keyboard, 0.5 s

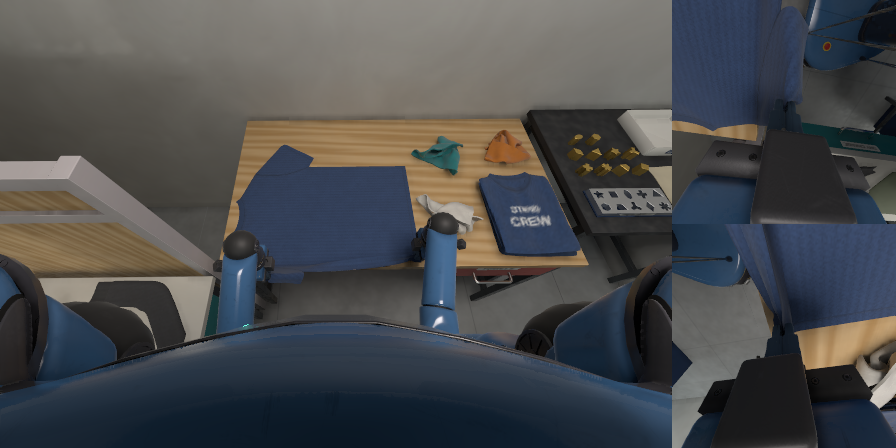R 284 842 310, 0 100 0, -2 0 100, 4. L -217 775 225, 0 100 0, 1 0 -100, 5. Base. Head 0 63. Camera 1687, 0 89 46, 100 0 0

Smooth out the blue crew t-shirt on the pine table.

R> r7 w19 x4 L> a2 r23 w64 z2
